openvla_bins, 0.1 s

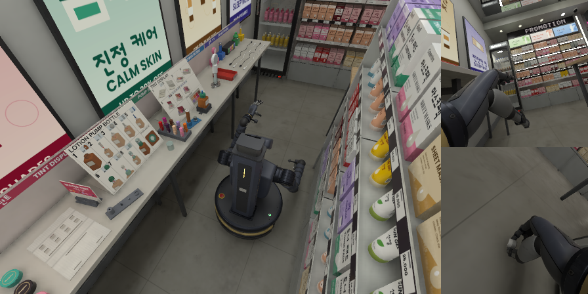R 746 207 2117, -4 68 73, 32 -69 65, 8, tips 15 30 124, 15 62 126, 7 45 63, -10 42 57, -22 41 52. L 345 -326 1786, 73 -14 67, -4 97 25, 96, tips 15 12 123, 21 -106 124, 4 -106 125, -13 -107 122, -28 -104 102. Base. Camera 1731, -3 -69 -72

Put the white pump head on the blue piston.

127 127 127 123 139 121 0 128 128 128 128 128 128 128 128 128 128 128 128 128 128 128 128 128 128 128 128 128 255 128 128 128 128 128 128 128 128 128 128 128 128 128 128 128 128 128 128
